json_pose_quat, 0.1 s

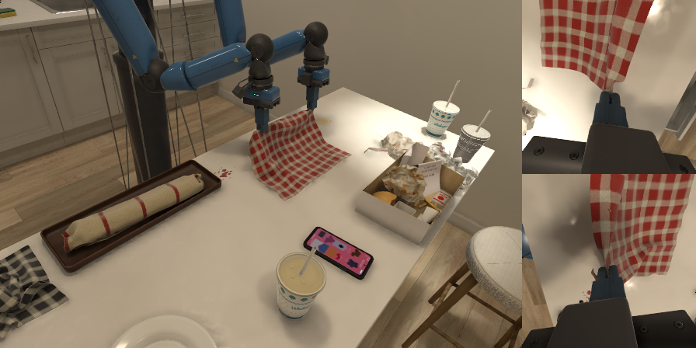R 488 32 1040, 17 0 -99, 97 20 16, 3. L 493 276 1039, 17 -1 -99, -99 0 -17, 2. Base. Camera 1044 -637 1560, -49 61 -63, 73 68 9
{"right": {"position": [0.488, 0.032, 1.040], "rotation": [0.064, 0.631, 0.772, 0.053], "gripper": 0.003}, "left": {"position": [0.493, 0.276, 1.039], "rotation": [0.057, -0.704, 0.705, -0.064], "gripper": 0.002}, "base": [0.000, 0.000, 0.000]}

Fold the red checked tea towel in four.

{"right": {"position": [0.468, 0.032, 1.022], "rotation": [0.048, 0.631, 0.773, 0.040], "gripper": 0.004}, "left": {"position": [0.472, 0.277, 1.020], "rotation": [0.046, -0.705, 0.706, -0.050], "gripper": 0.003}}
